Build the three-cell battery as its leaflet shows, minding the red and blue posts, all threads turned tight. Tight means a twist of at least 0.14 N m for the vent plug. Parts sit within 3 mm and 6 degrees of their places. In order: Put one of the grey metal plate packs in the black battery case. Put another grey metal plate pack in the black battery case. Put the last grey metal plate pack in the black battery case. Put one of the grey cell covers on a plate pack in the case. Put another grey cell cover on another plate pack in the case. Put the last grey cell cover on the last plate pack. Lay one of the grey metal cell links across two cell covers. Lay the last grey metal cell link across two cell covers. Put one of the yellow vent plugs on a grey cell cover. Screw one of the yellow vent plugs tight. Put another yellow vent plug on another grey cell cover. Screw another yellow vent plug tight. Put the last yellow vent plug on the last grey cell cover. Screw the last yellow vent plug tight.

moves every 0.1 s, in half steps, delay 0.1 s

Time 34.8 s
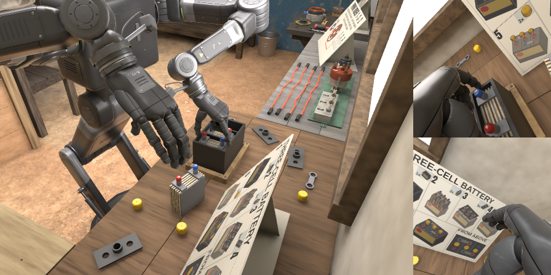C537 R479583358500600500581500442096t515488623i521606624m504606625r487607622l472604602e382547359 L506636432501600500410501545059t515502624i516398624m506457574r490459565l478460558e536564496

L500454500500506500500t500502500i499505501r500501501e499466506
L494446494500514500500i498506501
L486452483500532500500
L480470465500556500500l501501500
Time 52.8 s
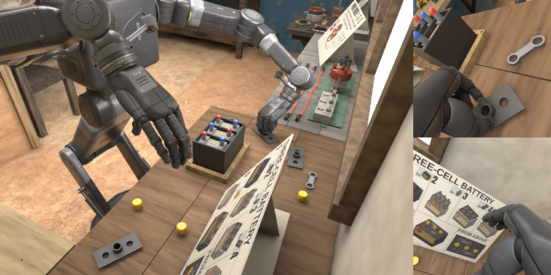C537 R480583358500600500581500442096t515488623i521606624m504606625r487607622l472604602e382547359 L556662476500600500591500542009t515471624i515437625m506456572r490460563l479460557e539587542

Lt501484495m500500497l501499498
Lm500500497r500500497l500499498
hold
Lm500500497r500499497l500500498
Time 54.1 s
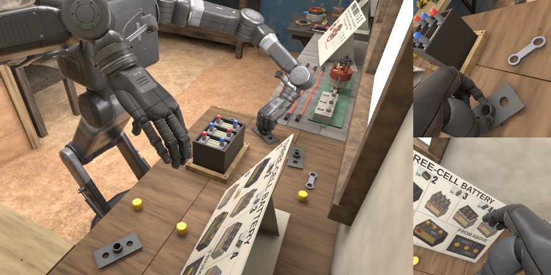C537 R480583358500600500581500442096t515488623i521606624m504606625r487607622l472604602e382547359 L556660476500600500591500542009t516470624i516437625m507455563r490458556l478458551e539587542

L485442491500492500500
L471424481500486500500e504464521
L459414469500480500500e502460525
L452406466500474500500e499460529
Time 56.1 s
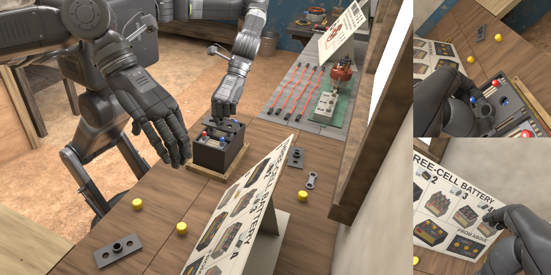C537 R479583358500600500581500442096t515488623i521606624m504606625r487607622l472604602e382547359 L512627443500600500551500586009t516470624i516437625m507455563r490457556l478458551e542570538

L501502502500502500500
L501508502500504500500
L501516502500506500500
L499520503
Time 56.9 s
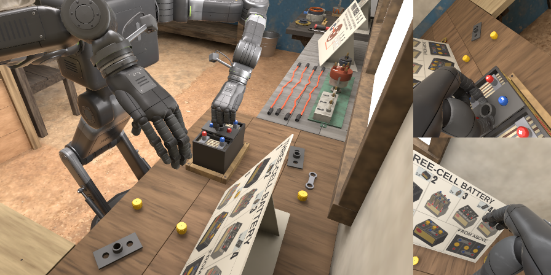C537 R479583358500600500581500442096t515488623i521606624m504606625r487607622l472604602e382547359 L512633443500600500554500584009t516470624i516437625m507455563r490457556l478458551e542573537

L498508501
hold
hold
L499500503
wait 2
Ri499500500m500493500r500499500
Ri497500500m500467494r500480501l501492504
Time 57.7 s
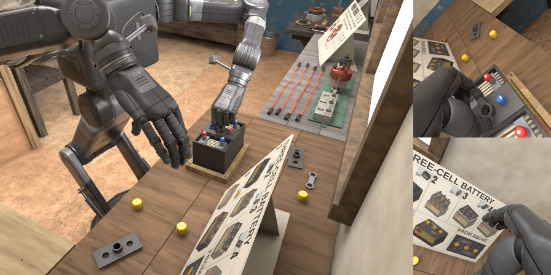C537 R479583358500600500581500442096t515488623i521606624m504606625r487607622l472604602e382547359 L512635443500600500554500584009t516470624i516437625m507455563r490457556l478458551e542574537

Ri495500500m501445473r501448487l503463506
Ri495500500m502450457r502438457l507439486
Rm502473461r502460447l506448460
Rr502487462l504475456
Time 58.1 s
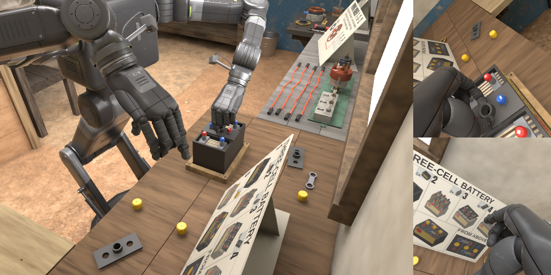C537 R479583358500600500581500442079t515488623i517605624m505559608r488566616l474578609e382547359 L512635443500600500554500584009t516470624i516437625m507455563r490457556l478458551e542574537

Rm500498493r501499488l501496474
Rm500500495r500500498
Rr500500498
R497498502t500503501i500492502r500500497l500501496 Lt501488496i501513496
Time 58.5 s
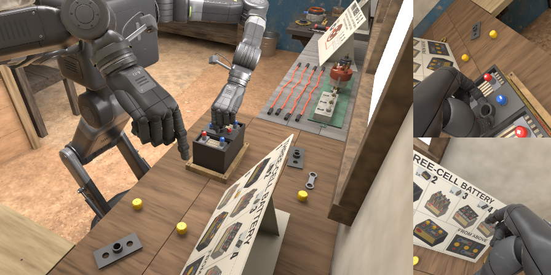C537 R479583358500600500581500442072t515488623i515605624m506543577r490540569l479539563e382547359 L512635443500600500554500584009t516470624i516437625m507455563r490457556l478458551e542574537

R482498502500506500500t500508502i500486502 Lt500496499i500504499
R464500504500514500500t500511501i500484501l500500498 L499498503t500501500i500499500
R453502504500522500500t500512501i500488500 L499484503t500501500
R446508504500526500500t500510500i500490500 L502464503500498500500t500502500i500498500
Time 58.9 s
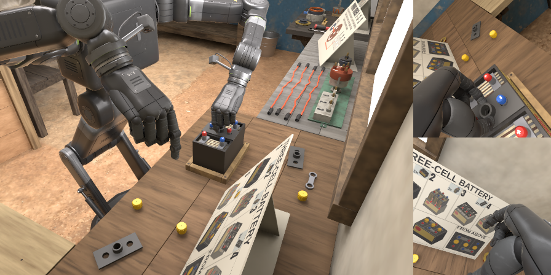C537 R476583358500600500579500438057t515495625i515591626m506544575r490540567l479539560e379548360 L512635443500600500554500584011t516471624i516436626m507455563r490457556l478458551e542574537

R447514503500526500500t500510500i500488500 L516442506499492498500t500502500i500498500
R450520503500526500500t500510500i500489500 L532432513500484500500t500505500i500494500m500500502r500501502l500501501
R457526504498526501500t500509500i500495500 L554426518500476500500m500501506r500503503e495460534
R463532505498526501500t500509500i500496500 L569428522500470500500t499503500r500502506l500501504
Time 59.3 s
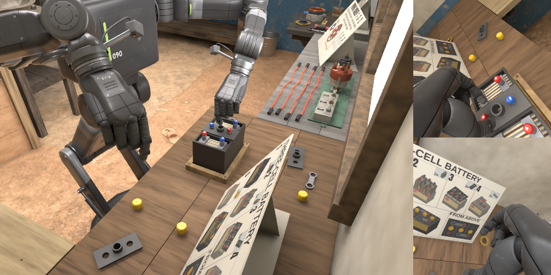C537 R466586358501600500566500425037t515508625i515577626m506544575r490540566l479539560e372551361 L515625444500600500549500587015t516474624i516432626m507455563r490458556l478459551e542570540

R469538503501526502500t500509500 L583434525500466500500i499499500m500500506l501501503
R471544502501526502500t500506499i501488498m500500499r500501499l500500499 L587444528500464500500m500500506r500500503l501501506
R477550501500526500500t500500499i500499500m501500500l501500500 L586458526500466500500t500501500r500500502
R482556502500526500500t500503500i500499500m500500501l501500500 L580472525500470500500r500500502l501501504
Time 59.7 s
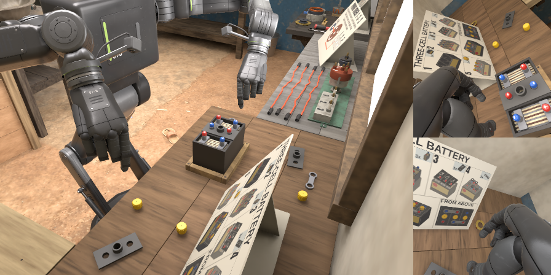C537 R459594358500600500552500414024t515519625i515571625m506544574r490540566l479539560e369555361 L531612449500600500528500596020t515477624i515429626m507456571r490460562l478460555e540564549

R485560502500526500500t500501500i499505500m500500501l500500501 L565486520500478500500m500500501r500500502l500500502
R485562502498526501500 L546494513500484500500r500500502
R487562501498526501500i500502500e516502495 L521498508r500500502
R487564501500526500500 Le499490503
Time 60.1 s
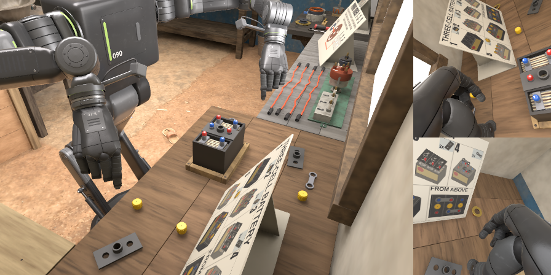C537 R455606358500600500535500406023t515520624i515573625m506544575r490541566l479539560e370558361 L544609453499600500512501599020t515478624i515429626m507457574r490460565l478461559e539563553

R487560501500526500500
R485560502500526500500l500500499
R484562501500526500500
R486562500500526500500r500500501 L500500500
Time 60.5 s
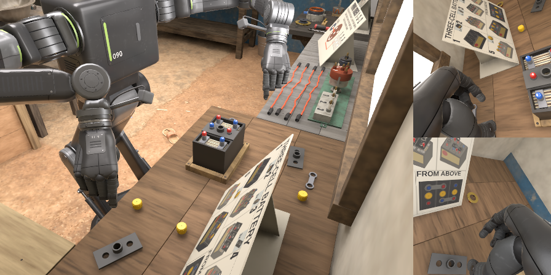C537 R453617358500600500520500402023t515520624i515573625m506544575r490541566l479539560e374559359 L545608453500600500511501599020t515478624i515429626m507457574r490460566l478461559e539562554

R487562501500526500500
R487560501500526500500
R485560502500526500500
R485562502500526500500
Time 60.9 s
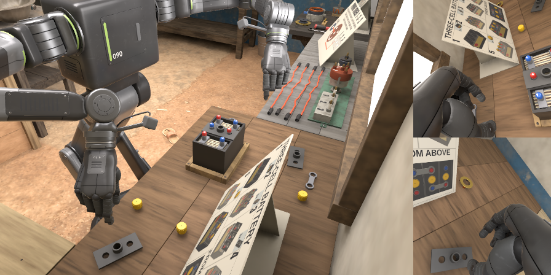C537 R450630358500600500501500400023t515520624i515573625m506544575r490541566l478539559e379562358 L545609453500600500511500599020t515478624i515429626m507457574r490460566l478461559e539562553

R485566502500526500500
R487566501500524500500
R491558501500516500500
R496546500500508500500e525514498
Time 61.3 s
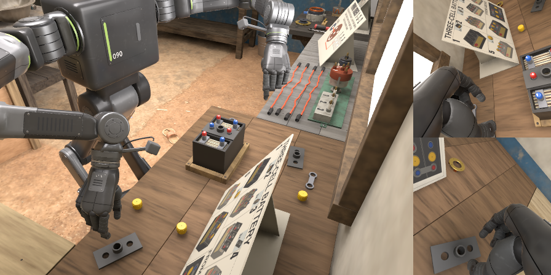C537 R447645358500600500481500402023t515520624i515573625m506544575r490541566l478539559e385566357 L545609453500600500511500599020t515478624i515429626m507457574r490460566l478461559e539562553

R498526501e516506499
Re507502500
hold
hold
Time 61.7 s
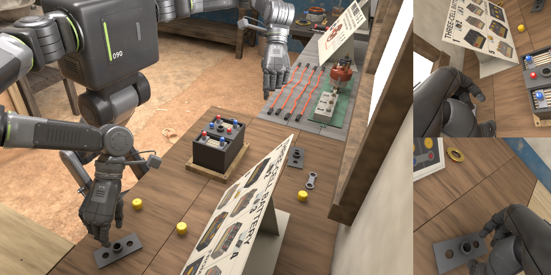C537 R447652358500600500477500403023t515520624i515573625m506544575r490541566l478539559e388568356 L545609453500600500511500599020t515478624i515429626m507457574r490460566l478461559e539562553

hold
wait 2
R498496501
hold
R499496503
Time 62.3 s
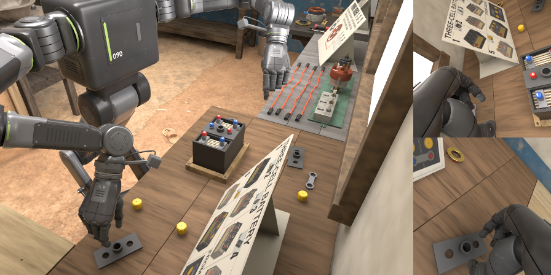C537 R447652358500600500478500403023t515520624i515573625m506544575r490541566l478539559e388568356 L545609453500600500511500599020t515478624i515429626m507457574r490460566l478461559e539562553

hold
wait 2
R501510497
R503522493
R504534491499500503500
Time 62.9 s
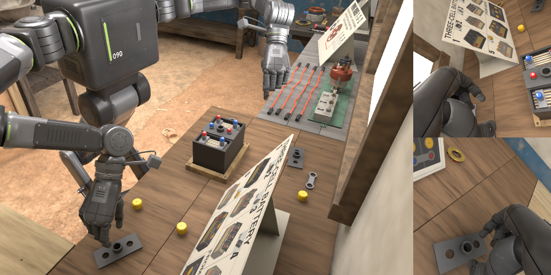C537 R447653358500600500478500403023t515520624i515573625m506544575r490541566l478539559e388568356 L545609453500600500511500599020t515478624i515429626m507457574r490460566l478461559e539562553

R502536492
R501534494
R500524500
R498514501
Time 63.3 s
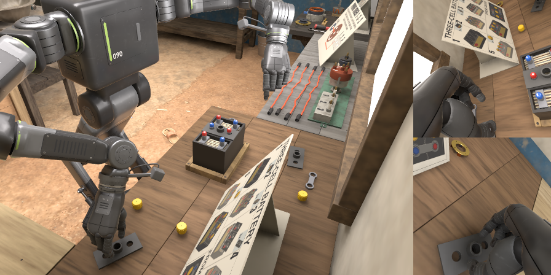C537 R448660356499600500478500403023t515520624i515573625m506544575r490541566l478539559e391571356 L545609453500600500511500599020t515478624i515429626m507457574r490460566l478461559e539562553

R498504501
hold
Rt500502500i500498500
Rt500505500i500496500
hold
Rt500504500i500496500
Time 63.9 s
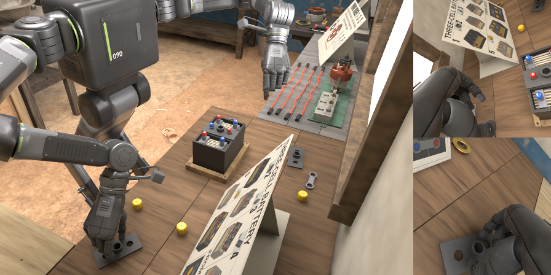C537 R448661356499600500478500403021t515522624i516572625m506544575r490541566l478539559e392572356 L545609453500600500511500599020t515478624i515429626m507457574r490460566l478461559e539562553

Rt499503500i499496500
Rt499503500i499496500
Rt500504500i500496500
Rt500504500i500495500
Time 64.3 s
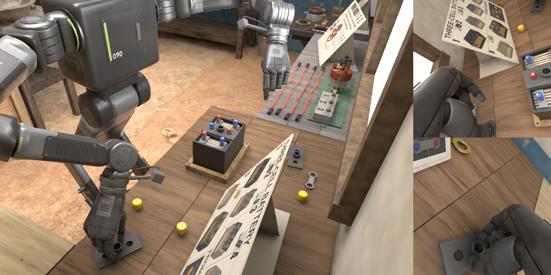C537 R448661356499600500478500403014t515527624i515567625m506544575r490541566l478539559e392572356 L545609453500600500511500599020t515478624i515429626m507457574r490460566l478461559e539562553

Rt500504500i500495500
Rt500501500i500499500
Rt501507498i501493498m500500498r500500498
Rt501513496i502487496m500500497r500500497l501500497
Rt502517494i503484494m500500497
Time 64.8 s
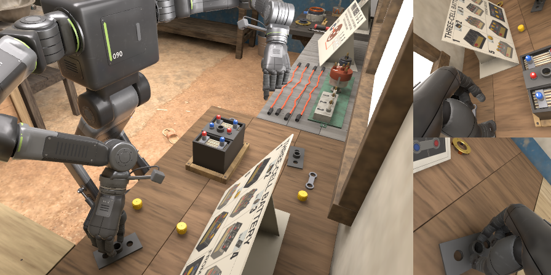C537 R448661356499600500478500403010t515529624i515564626m506544574r490541566l478539559e392572356 L545609453500600500511500599020t515478624i515429626m507457574r490460566l478461559e539562553

Rm500500497r500500497
Rt501517495i502483494m500500497r500500497l501501497
Ri502483495m500500497
Rm500500497r500500497l500501498
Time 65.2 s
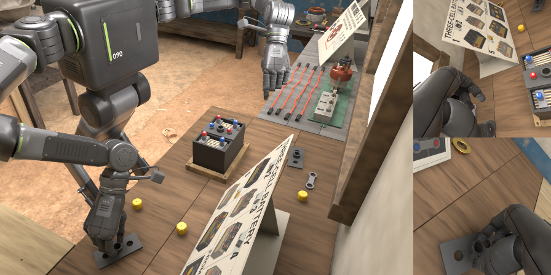C537 R448661356499600500478500403008t515531624i516563625m507544571r490541563l479539556e392572356 L545609453500600500511500599020t515478624i515429626m507457574r490460566l478461559e539562553

Rm500500497r500500497l500500498
R498490501
R498478501m500500497r500501497l500501498
R503460505500496500500
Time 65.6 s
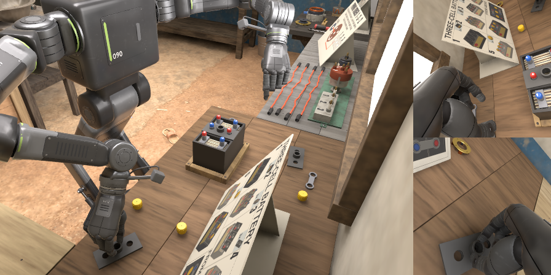C537 R448661356499600500478500403008t515530624i515563625m507544567r491540559l479540553e392572356 L545609453500600500511500599020t515478624i515429626m507457574r490460566l478461559e539562553

R509446513500486500500m500500497
R516430525500472500500m500501498r499501499l500501499
R526416538500456500500e477460501
R536406548500444500500
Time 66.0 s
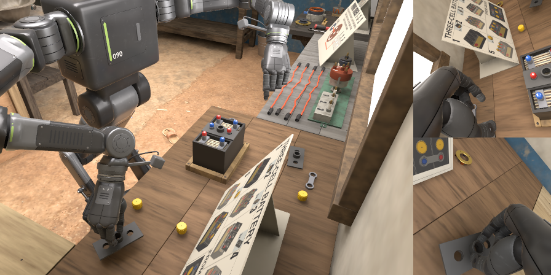C537 R449651359499600500487500401008t515531624i515563625m507544563r490542557l479541551e388568356 L545609453500600500511500599020t515478624i515429626m507457574r490460566l478461559e539562553

R539404553500438500500
R543410560500434500500
R550420568500432500500
R558438577502430499500
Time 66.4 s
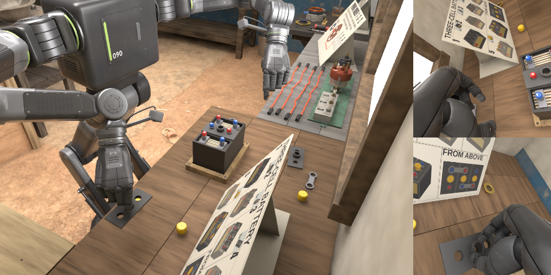C537 R456635367499600499523500403009t515531624i515563625m507545563r490542556l478542551e384561357 L545609453500600500511500599020t515478624i515429626m507457574r490460566l478461559e539562553

R567454586502430499500e537470498
R567474590500432500500e556472498
R569486593500434500500e572476501
R570496595502436499500e575484502
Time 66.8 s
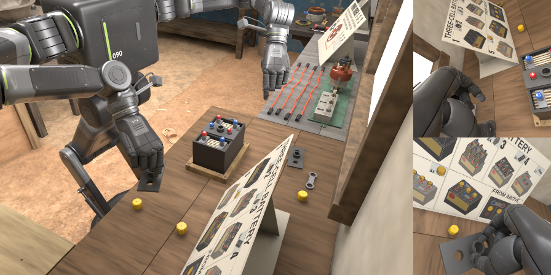C537 R470623385500600499570499429009t515531624i515563625m507545563r490542556l478542551e392555357 L545609453500600500511500599020t515478624i515429626m507457574r490460566l478461559e539562553

R572498594502438499500e584486508
R572498594502438499500e582488509
R571500592502438499500e585488517
R572500594502436499500
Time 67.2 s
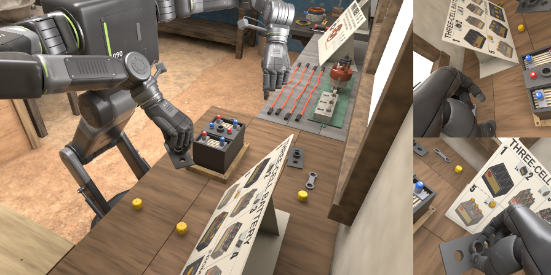C537 R485622404500600499594500466009t515531624i515563625m507545563r490542556l478542551e408551358 L545609453500600500511500599020t515478624i515429626m507457574r490460566l478461559e539562553

R572500594502436499500
R567500590502440499500
R562502582502446499500
R547512562502458499500
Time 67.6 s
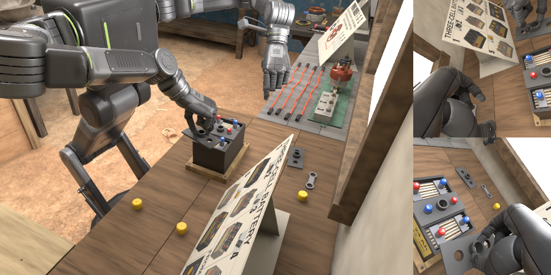C537 R497623421500600499600500504009t515531624i515563625m507545563r490542556l478542551e426549364 L545609453500600500511500599020t515478624i515429626m507457574r490460566l478461559e539562553

R525526536502476499500
R510528515502490499500
R501516502
hold
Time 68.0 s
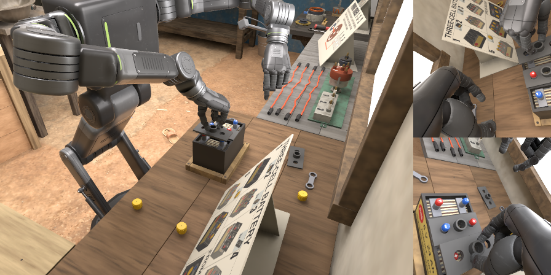C537 R506627432500600499595500530009t515531624i515563625m507545563r490542556l478542551e435551367 L545609453499600500511500599020t515478624i515429626m507457574r490460566l478461559e539562553

hold
hold
R498506501
R498514501
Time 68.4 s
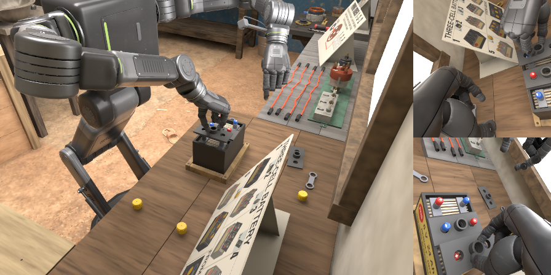C537 R506627432500600499595500530009t515531624i515563625m507545563r490542556l478542551e435552367 L545609453500600500511500599020t515478624i515429626m507457574r490460566l478461559e539562553

R497520499
R497522499e504512500
R497520499e506512501
R497516499e507512503
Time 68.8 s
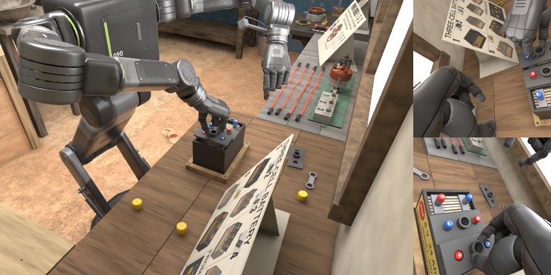C537 R506631432500600499595500530009t515531624i515563625m507545563r490542556l478542551e436554367 L545609453500600500511500599020t515478624i515429626m507457574r490460566l478461559e539562553

R497514499t503516495i503483494r500501499e503512501 Le497502499
R497512499
hold
R496500500500502500500
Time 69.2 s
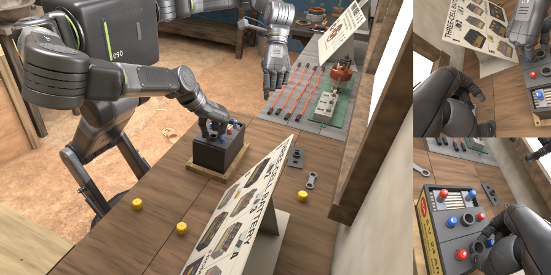C537 R506635432501600499595500530009t515530624i515563625m507545563r490543556l478542551e437557367 L545609453499600500511500599020t515478624i515429626m507457574r490460566l478461559e539562553

hold
hold
Rt502513496i502488496 L512498497500490500500t500502500i500498500
R496498500t500504499i500496499 L530500495500480500500
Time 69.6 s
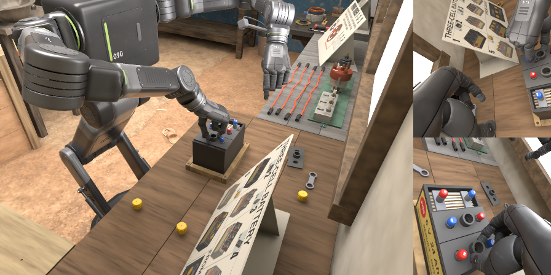C537 R506635432501600499596500529009t515530624i515563625m507545563r490543556l478542551e437557367 L545609453500600500511500599020t515478624i515429626m507457574r490460566l478461559e539562553

R496482500t500499500i500501500 L555506489500466500500
R493462497t500499500i500501500 L571516485501454497500
R478448476500508500500t500498500i500501500 L577538484501442497500
R455446455500516500500t500498500i500502500 L577558484499434498500
